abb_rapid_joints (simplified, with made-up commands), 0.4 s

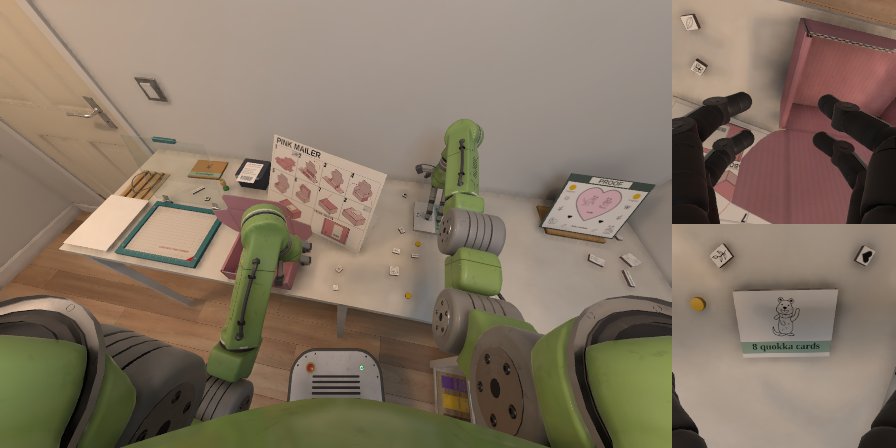R joints 15 34 46 20 44 -125 41, 636 -342 119, 0 0 -100, 98 -21 0, 126, tips 19 -100 128, 18 100 130, -18 100 130, -18 -101 130. L joints -16 -51 80 96 51 -141 -22, 391 128 150, 26 0 -96, 1 100 0, 53, tips 18 35 147, 18 -34 147, -18 -35 147, -18 35 147. Torso joints 739. Base. Head 0 56. Camera 105 -1 734, 56 0 -83, 0 -100 0
T_ROB_R: MoveAbsJ [14.6,34.1,46.1,20.2,43.9,-124.9,41.3], v10, fine, tool0;
T_ROB_R: g_MoveTo 126.1;
T_ROB_R: Set_thumb [18.6,-100.0,128.1];
T_ROB_R: Set_index [18.4,100.2,130.0];
T_ROB_R: Set_middle [-18.4,100.3,130.1];
T_ROB_R: Set_ring [-18.4,-101.0,130.0];
T_ROB_L: MoveAbsJ [-15.8,-51.5,80.0,96.1,50.7,-141.4,-21.5], v10, fine, tool0;
T_ROB_L: g_MoveTo 53.3;
T_ROB_L: Set_thumb [18.2,34.9,146.6];
T_ROB_L: Set_index [18.4,-34.3,146.9];
T_ROB_L: Set_middle [-18.4,-34.6,146.8];
T_ROB_L: Set_ring [-18.4,34.8,146.6];
Set_torso [739.0];
Set_base [0.0,0.0,0.0];
Set_head [0.1,55.5];

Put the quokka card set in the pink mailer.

T_ROB_R: MoveAbsJ [14.7,34.2,42.6,21.2,41.7,-121.3,39.0], v40, fine, tool0;
T_ROB_R: Set_thumb [18.5,-91.9,134.2];
T_ROB_R: Set_index [18.4,91.0,135.5];
T_ROB_R: Set_middle [-18.4,91.7,135.0];
T_ROB_R: Set_ring [-18.4,-92.2,134.0];
T_ROB_L: MoveAbsJ [-15.8,-51.4,80.0,96.0,50.7,-141.4,-21.5], v10, fine, tool0;
T_ROB_L: g_MoveTo 53.6;
T_ROB_L: Set_thumb [18.2,35.0,146.6];
T_ROB_L: Set_index [18.4,-34.7,147.0];
T_ROB_L: Set_middle [-18.4,-34.9,146.9];
T_ROB_L: Set_ring [-18.4,35.1,146.7];
Set_base [0.2,-0.1,0.0];
